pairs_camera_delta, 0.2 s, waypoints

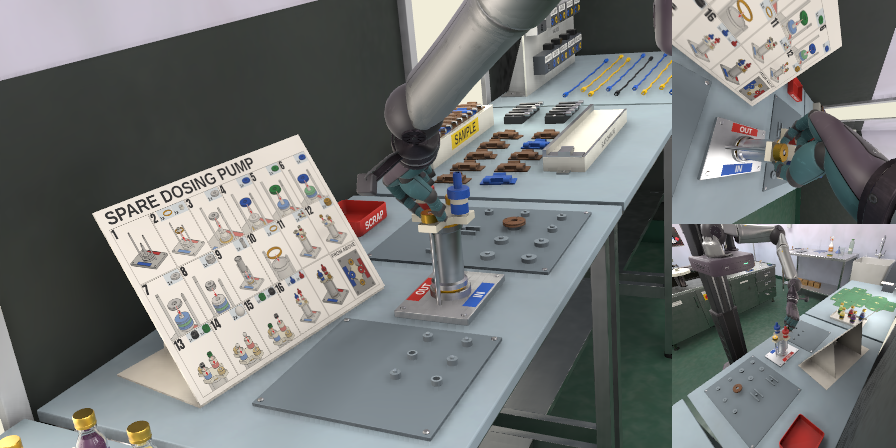R 141 -15 1238, 54 67 51, -53 -20 82, 15, tips 10 26 123, 15 68 125, 6 44 64, -9 41 56, -22 42 51. Base. Camera 1369, -13 -94 -32

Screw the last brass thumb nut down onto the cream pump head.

position x=+2 y=-3 z=-1 rotation rx=-3.6 ry=-28.2 rz=-9.6 grip=+1 thumb thumb_x=+0 thumb_y=+0 thumb_z=+0 index index_x=+0 index_y=+1 index_z=+0 middle middle_x=+0 middle_y=+1 middle_z=+0 ring ring_x=+0 ring_y=+0 ring_z=+1 little little_x=+0 little_y=-1 little_z=+1 | base forward=+0 left=+0 turn_left=+0.0
